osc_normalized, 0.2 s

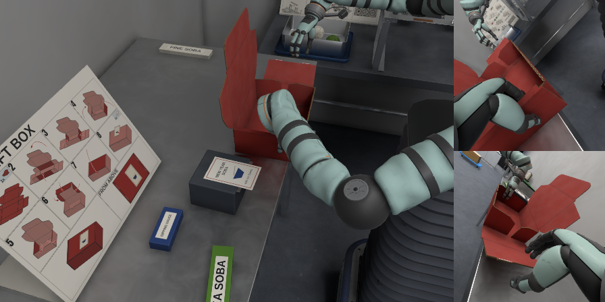R 496 -334 892, 3 27 -96, 47 85 25, 44, tips 13 11 105, 18 68 105, 3 67 105. L 476 70 840, 1 4 -100, -7 100 4, 3, tips 11 -29 104, 17 -44 105, 3 -45 105. Base. Camera 366 887 1556, 22 -71 -67, -96 -29 -1

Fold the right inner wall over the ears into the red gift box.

[-0.030, -0.099, -0.003, -0.024, -0.077, 0.201, -0.10, 0.000, 0.000, 0.000, 0.000, 0.000, 0.000, 0.000, 0.000, 0.000, 0.000, 0.000, 0.000, 0.000, 0.000, 0.000, 1.00, 0.000, 0.000, 0.000, 0.000, 0.000, 0.000, 0.000, 0.000, 0.000, 0.000, 0.000, 0.000]
